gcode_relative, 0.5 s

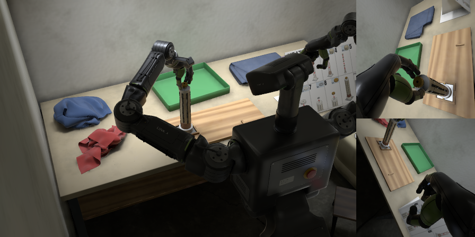R 318 -316 331, 0 -1 -100, 83 56 0, 18, tips 17 23 107, 17 70 108, 7 43 74, -10 40 66, -22 39 59. L 523 129 259, 0 1 -100, -58 82 1, 34, tips 15 -23 125, 24 -71 126, 7 -71 125, -10 -41 62, -21 -39 57. Base. Camera -787 631 1180, 74 -27 -62, -37 -93 -4

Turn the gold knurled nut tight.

T2 G91 G1 X0.3 Y0.1 Z-0.9 A0.0 B-0.2 C55.3 S33.3
T2 M100 (ring) 0.1 1.4 1.9
T2 M100 (little) -0.5 -0.3 1.0
